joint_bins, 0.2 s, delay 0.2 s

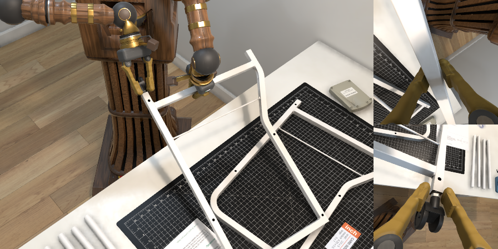R joints 109 8 86 110 68 74 67, 442 100 1024, 56 28 -78, 61 -78 16, 21. L joints 144 -7 -13 101 18 -70 105, 395 247 976, -39 -12 -91, -75 -53 39, 11. Torso joints 350. Camera 1299 252 1878, -65 -2 -76, -5 100 1

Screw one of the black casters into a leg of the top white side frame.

127 129 128 128 127 127 130 16 128 128 128 128 128 128 128 0 128
